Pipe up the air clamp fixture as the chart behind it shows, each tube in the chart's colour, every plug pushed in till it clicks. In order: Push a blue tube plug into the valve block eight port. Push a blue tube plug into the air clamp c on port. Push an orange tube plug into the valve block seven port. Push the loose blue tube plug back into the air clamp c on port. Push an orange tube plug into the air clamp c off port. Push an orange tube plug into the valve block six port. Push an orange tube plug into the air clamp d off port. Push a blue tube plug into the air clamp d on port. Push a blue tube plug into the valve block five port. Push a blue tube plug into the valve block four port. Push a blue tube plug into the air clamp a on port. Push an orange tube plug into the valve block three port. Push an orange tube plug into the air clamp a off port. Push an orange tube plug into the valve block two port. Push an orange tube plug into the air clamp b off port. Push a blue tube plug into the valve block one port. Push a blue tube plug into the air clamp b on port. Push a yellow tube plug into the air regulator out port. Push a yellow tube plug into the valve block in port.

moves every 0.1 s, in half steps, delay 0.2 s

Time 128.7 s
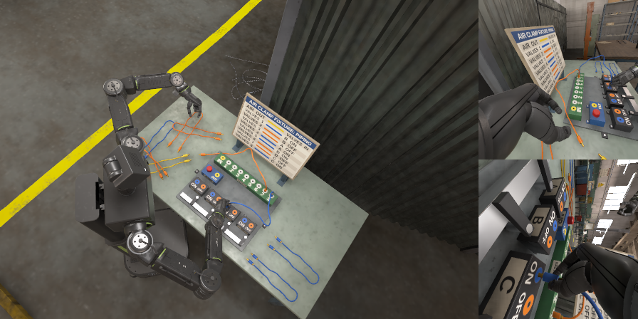C564 R524892369568567529462499593002t512529605i513550606m506538553r491536547l481535543e500829269 L474841474497582443400500505014t513480605i513442606m506464562r492466555l482467550e382806477

R499520495t507538477
R501522494i510459472
R501524494
R501524494
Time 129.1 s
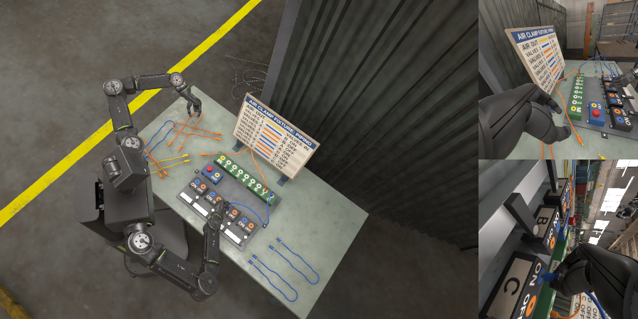C564 R523893369571563531462498592001t510531604i513551606m506538553r491536547l481535543e497834267 L474841474497582443400500505014t513480605i513442606m506464562r492466555l482467550e382806477

R502522497t511535479i510457471
R502518497t512536478i510459473
hold
hold
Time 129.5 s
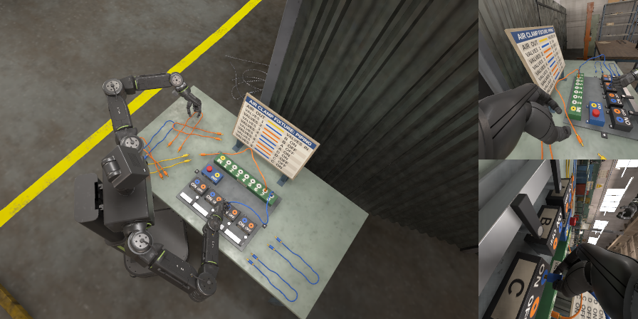C564 R523895369571563531462497592000t506533603i513552606m506538553r491536547l481535543e497836267 L473841474497582443400500505014t513480605i513442606m506464562r492466555l482467550e382806477

hold
hold
R503504495
R504498493t513533481i509461476
Rt512531483i508462479
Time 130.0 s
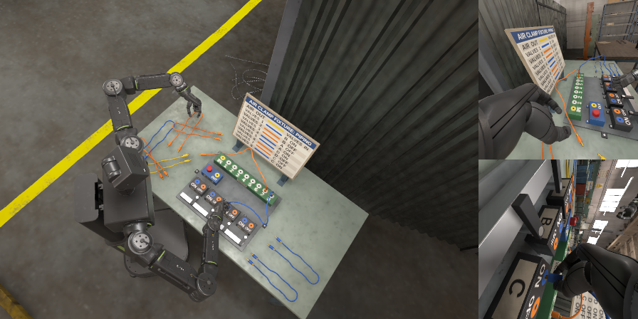C564 R523895369572563531462497593000t505533603i513552606m506538553r491536547l481535543e496836266 L473841474497582443400500505014t513480605i513442606m506464562r492466555l482467550e382806477

R504504493t510529484i508463480
R502512492t509529485i507464481
R501518494t509528486i507465482
R501518494t509527487
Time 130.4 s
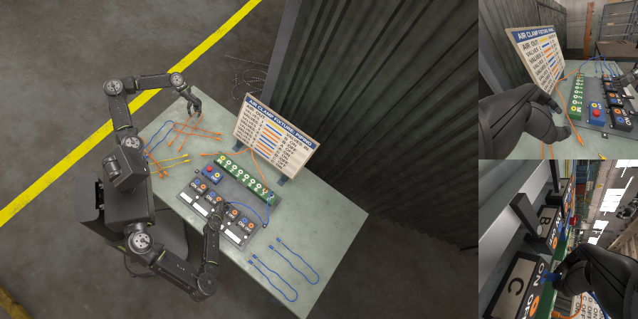C564 R524894369571563531462498592000t507533603i513553606m506538553r491536547l481535543e497835266 L474841474497582443400500505014t513480605i513442606m506464562r492466555l482467550e382806477

R503518495t510526487i507466482
Ri507466483
hold
Rt511526488
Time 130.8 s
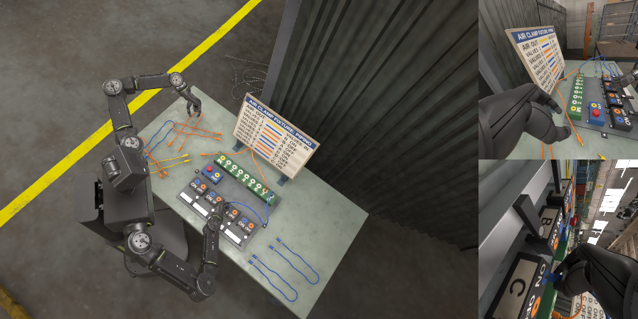C564 R523895368571563531462497592000t505534603i513553606m506538553r491536547l481535543e496836266 L473841474497582443400500505014t513480605i513442606m506464562r492466555l482467550e382806477

hold
hold
R505506491
R506498490
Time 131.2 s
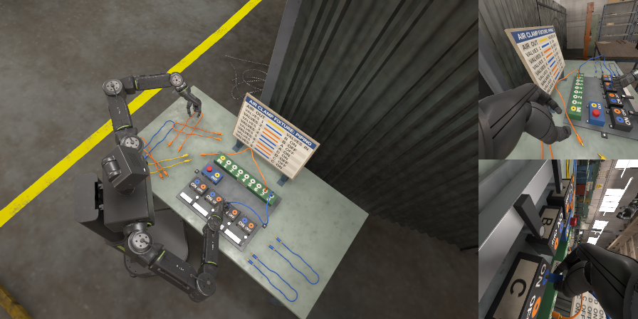C564 R523895368571563531462497592000t504533603i513553606m506538553r491536547l481535543e496836266 L473841474497582443400500505014t513480605i513442606m506464562r492466555l482467550e382806477

hold
R506504490
R504512493 L500498496
R502518492t507526487e500508504
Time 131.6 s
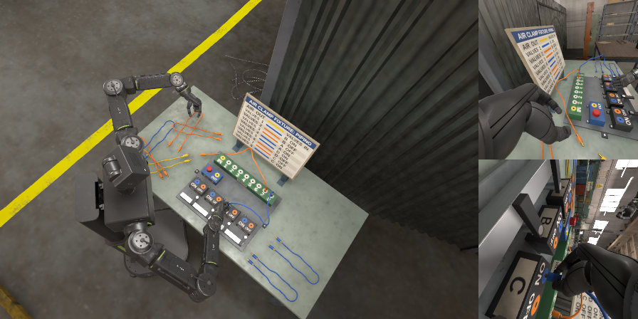C564 R524895368571563531462497592000t507533604i513553607m506538553r491536547l481535543e496835266 L474841474497582443400500505014t513480605i513442606m506464562r492466555l482467550e382806477

R501520494e501508505
Re500508504
hold
hold
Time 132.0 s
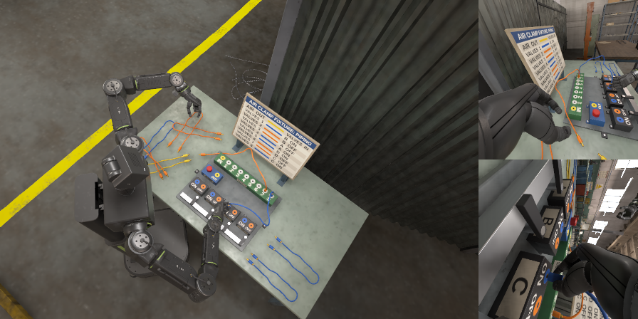C564 R523896368571563531462497592000t505533603i512553607m506538553r491536547l481535543e496836266 L474841474497582443400500505014t513480605i513442606m506464562r492466555l482467550e382806477

hold
hold
R502500497
R501492498
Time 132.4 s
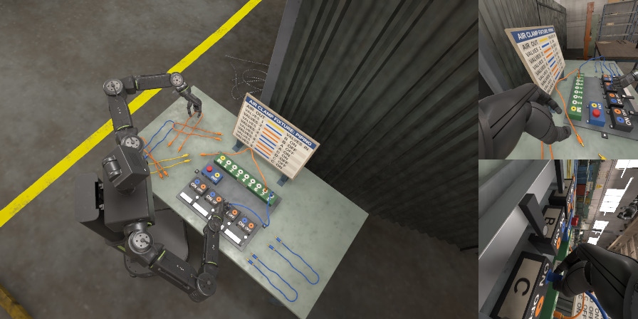C564 R524896368571563531462497592000t506533603i512553607m506538553r491536547l481535543e496836266 L474841474497582443400500505014t513480605i513442606m506464562r492466555l482467550e382806478

R501490498
R501492498
Rt505526487i506467483
hold
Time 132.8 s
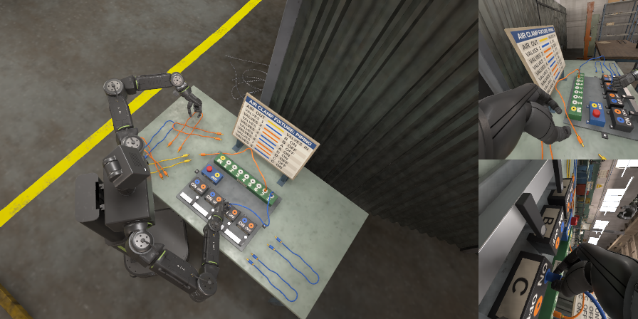C564 R524896368571564531462498592001t508532604i513553607m506538553r491536547l481535543e497836266 L474841474497582443400500505014t513480605i513442606m506464562r492466555l482467550e382806478

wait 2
R499498497t501514495i502482494
Rt499500500i499500500
R496494495t500499500i500501500
R490490494t500499500i500501500
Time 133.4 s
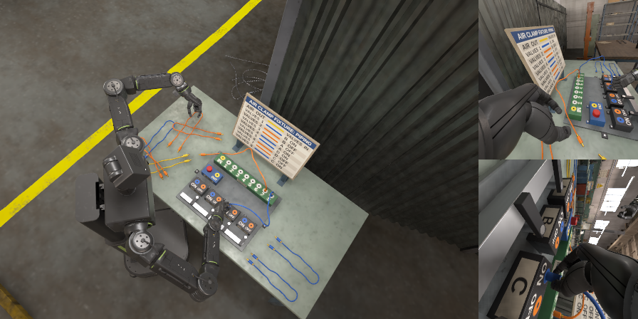C564 R524896368571564530462498593001t508532604i514553607m506538553r491536547l481535543e497835266 L474841474497582443400500505014t513480605i513442606m506464562r492466555l482467550e382806477

R483484490t500498499i500501499
R473476486t500498499i500502499
R460452481t502491500i500506499m500498503r500498502l501498502e496468476
R449430476t503492501i499504500m500500505r500499503l500499502e495452469
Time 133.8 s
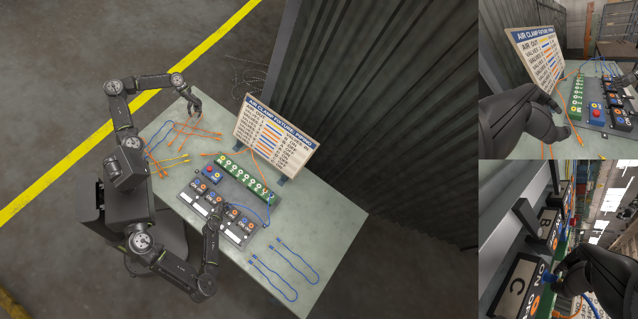C564 R522894367571563530462498593005t508529604i513555606m506538553r491536547l481535543e497835266 L474841474497582443400500505014t513480605i513442606m506464562r492466555l482467550e382806477

R449422476t503494501i499501500m500500505r500498505l500499503e493450468
R454426479t503497500m500500505r500499503e493454473
R464440483t502499500i500499499m500500502r500500502l501498503e494460478
R473454486i500499499m499500502r500500502l501498503
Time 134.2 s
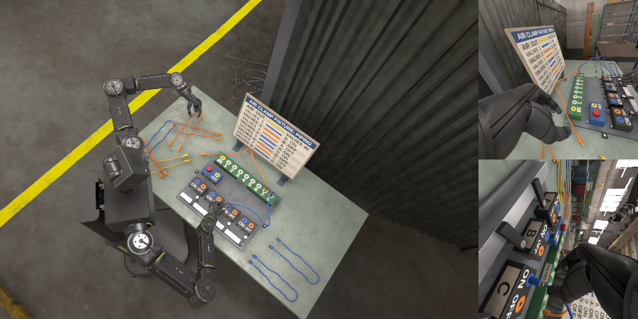C564 R515883364571563530462498593014t511522604i512559606m506538558r491534551l481534546e495828261 L474841474497582443400500505014t513480605i513442606m506464562r492466555l482467550e382806477

R484472492m499500502
Rr500500502
R497494498r500500502l500501501
hold
